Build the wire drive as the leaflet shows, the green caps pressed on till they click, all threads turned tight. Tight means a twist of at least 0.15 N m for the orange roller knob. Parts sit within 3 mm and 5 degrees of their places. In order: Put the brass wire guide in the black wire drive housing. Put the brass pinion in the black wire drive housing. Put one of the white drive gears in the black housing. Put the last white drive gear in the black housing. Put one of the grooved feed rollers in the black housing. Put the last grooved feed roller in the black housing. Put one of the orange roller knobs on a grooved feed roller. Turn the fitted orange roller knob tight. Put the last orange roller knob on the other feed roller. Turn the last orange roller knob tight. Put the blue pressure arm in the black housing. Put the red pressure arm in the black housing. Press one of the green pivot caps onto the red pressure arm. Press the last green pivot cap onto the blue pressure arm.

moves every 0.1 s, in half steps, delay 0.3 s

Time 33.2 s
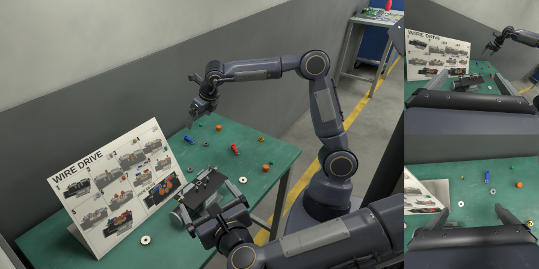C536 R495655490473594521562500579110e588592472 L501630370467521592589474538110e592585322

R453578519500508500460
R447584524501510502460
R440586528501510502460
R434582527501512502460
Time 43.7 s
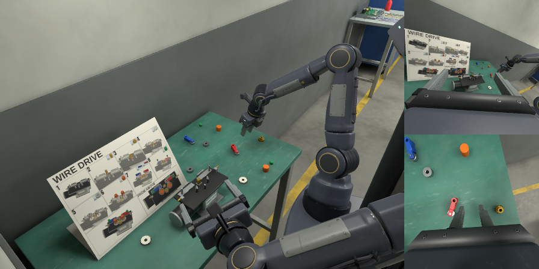C536 R547692519481595523578500563034e615590478 L501630370467521592589474538110e592585322

R545520522502514499500
R530516514502508499500
R519514507
R514512504
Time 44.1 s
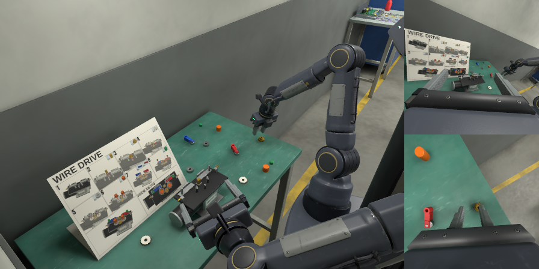C536 R564699529488596527592501539034e617590478 L501630370467521592589474538110e592585322

R506508500
hold
hold
hold
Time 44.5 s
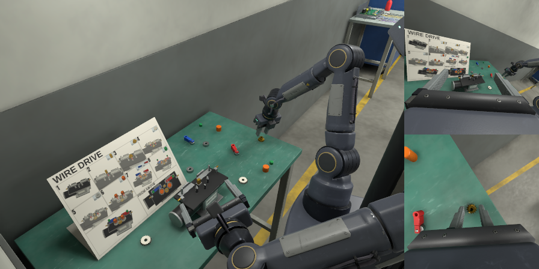C536 R568702530489596527593500537034e617590479 L501630370467521592589474538110e592585322

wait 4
R499502498
R497508497
R499512498
R500514500
R502516499
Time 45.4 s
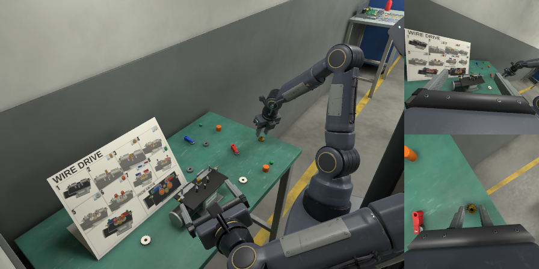C536 R567703530489595528593500537034e616591479 L501630370467521592589474538110e592585322

R500514497500500500474
R502510499
R500506500
hold
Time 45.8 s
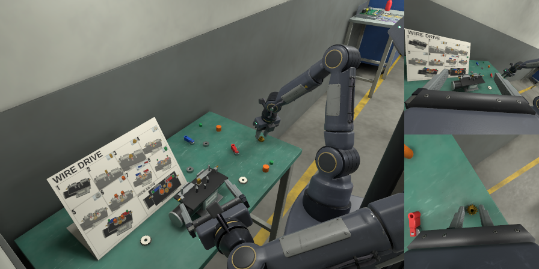C536 R567706530489596527593500537034e615592481 L501630370467521592589474538110e592585322

hold
hold
R502500499500500500492
hold
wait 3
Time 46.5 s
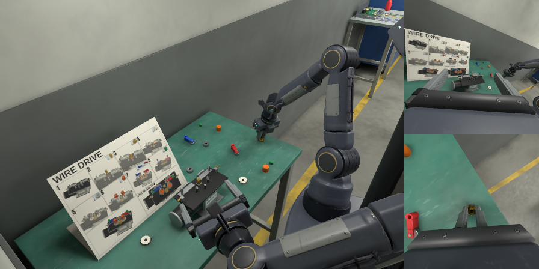C536 R567707530489596527593500537017e614592482 L501630370467521592589474538110e592585322

hold
R493492498
R482482494
R460468487500494500500
R438460477500490500500
R422458461500486500500
R415458446500482500500
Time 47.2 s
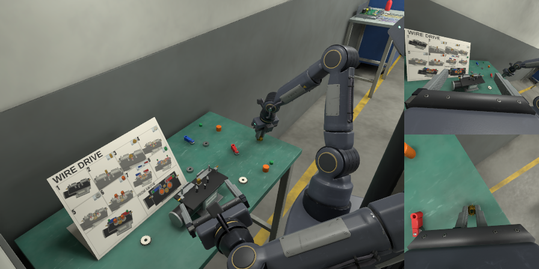C536 R566706530489596527593500537017e614592481 L501630370467521592589474538110e592585322

R417458434500478500500
R424458426498476501500
R428460419498476501500
R435462414500476500500
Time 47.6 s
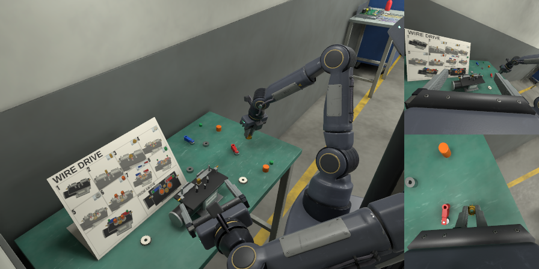C536 R548696521487596526588499548017e612591480 L501630370467521592589474538110e592585322

R439464410500474500500
R444466406500474500500
R450466404498476501500
R451468400498476501500
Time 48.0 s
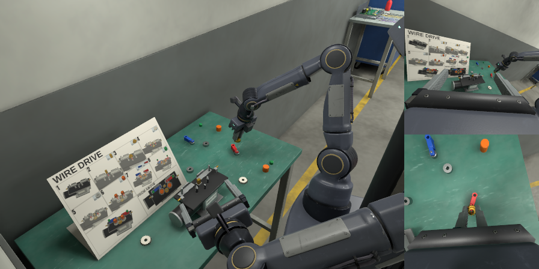C536 R534688504482596523578499562017e609590478 L501630370467521592589474538110e592585322

R453470398498474501500
R456472399500474500500
R456472396500476500500
R457474394500476500500
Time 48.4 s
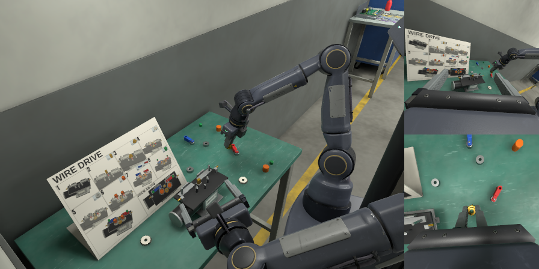C536 R524682486479596520568500574017e606590477 L501630370467521592589474538110e592585322

R459478396500474500500
R456482396498474501500
R454488397498476501500
R454494403500478500500
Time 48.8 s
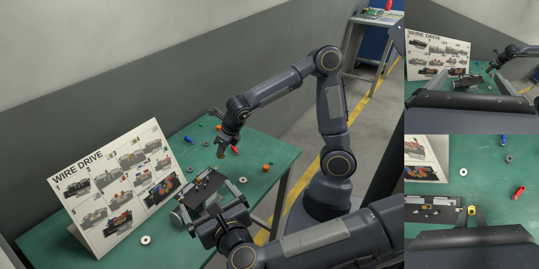C536 R515677465476596516553500585017e598590475 L501630370467521592589474538110e592585322

R457504416500482500500
R463514432500486500500
R475524458498492501500
R486526478498496501500
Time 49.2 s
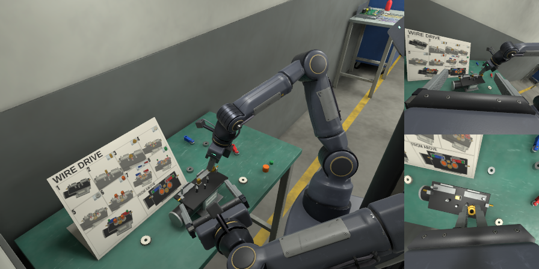C536 R504675442473596511536500593017e586593472 L501630370467521592589474538110e592585322

R494522492
R497516497
hold
hold
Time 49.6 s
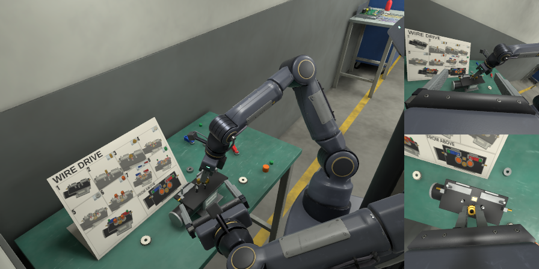C536 R499680434473596509531500595017e576596469 L501630370467521592589474538110e592585322

R503498500
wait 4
R504500502
hold
hold
hold
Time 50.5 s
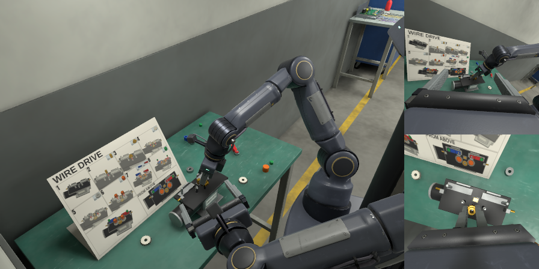C536 R498681433473596509531500595017e575596469 L501630370467521592589474538110e592585322

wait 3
R503500500501496502500
R503502500501494502500
R501506502500496500500
R501512502
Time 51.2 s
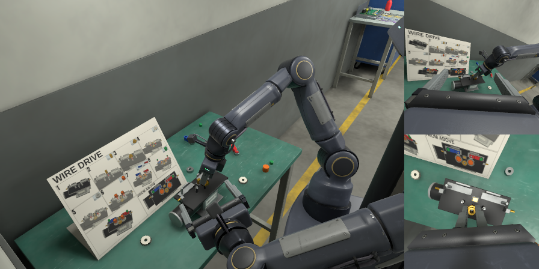C536 R499682433473596509531500595017e575596469 L501630370467521592589474538110e592585322

R503520500
R503522500
R503518500
R503512500
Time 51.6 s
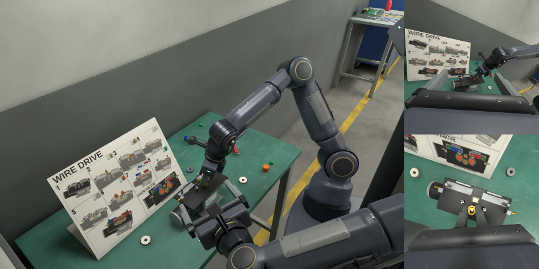C536 R499684434472596508529500596017e575597469 L501630370467521592589474538110e592585322

R503506500
hold
hold
R501500502500500500510
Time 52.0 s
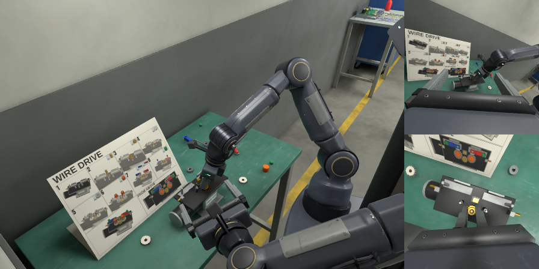C536 R499687434472596508529500596017e573598469 L501630370467521592589474538110e592585322

R501500502500500500507
hold
R503500500
hold
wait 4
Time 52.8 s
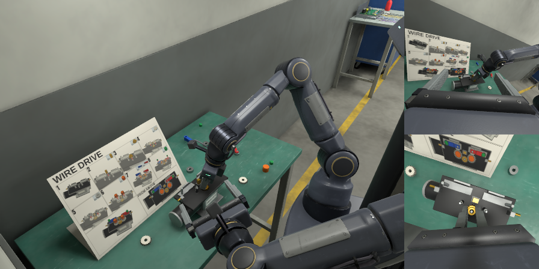C536 R499688434472596509529500596023e573598469 L501630370467521592589474538110e592585322

hold
R503486500
R503474500500500500530
R504460502
R511458507
R528468521
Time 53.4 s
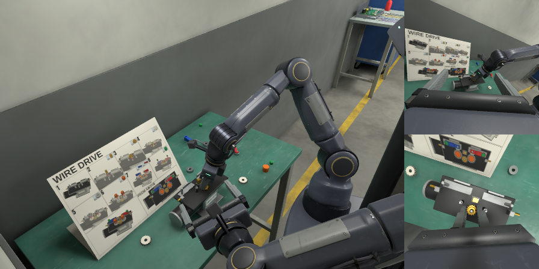C536 R499686434472596509529500596024e573598469 L501630370467521592589474538110e592585322

R551486535
R572506551
R585520559500502500500
R587534560
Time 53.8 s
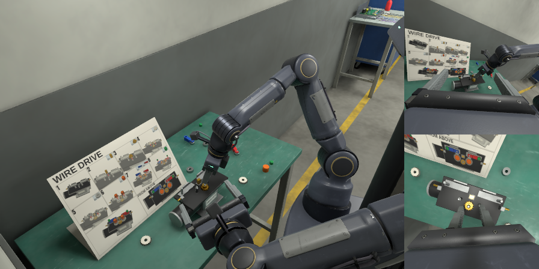C536 R501680435472596509529500596036e579595470 L501630370467521592589474538110e592585322

R587542560500502500500
R583548558500502500500
R578550555
R567550545
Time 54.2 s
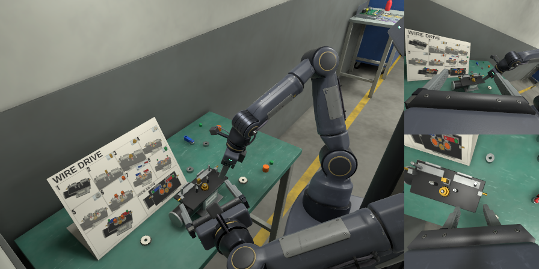C536 R519685448472596509530500596054e594591474 L501630370467521592589474538110e592585322

R553546534500502500500
R535538523
R523532515
R512524508
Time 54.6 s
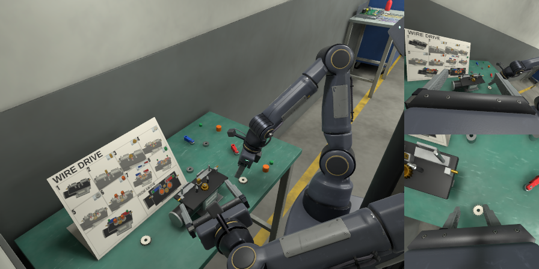C536 R533694458472596509530500595054e606589475 L501630370467521592589474538110e591585322

R505518503
hold
R502502499
hold
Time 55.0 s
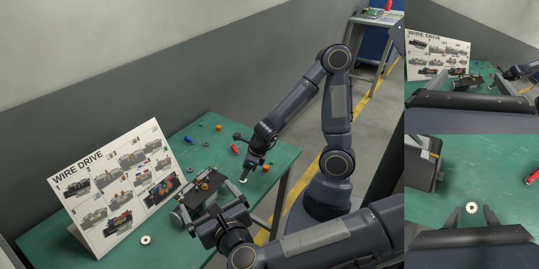C536 R538701461472596509531500595054e606589475 L501630370467521592589474538110e592585322

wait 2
R499504498500494500500
R496510498500488500500
R499516498500490500500
R500520500
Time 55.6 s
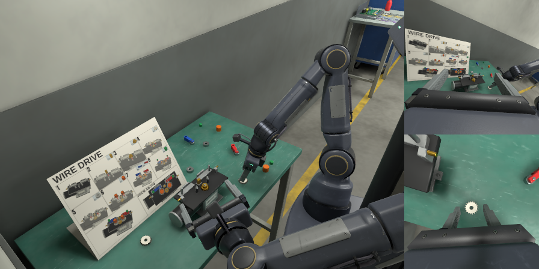C536 R538702461472596509531500595054e605590476 L501630370467521592589474538110e592585322

R502522499
R502522499500500500460
R502514499500500500460
R503508500500500500460
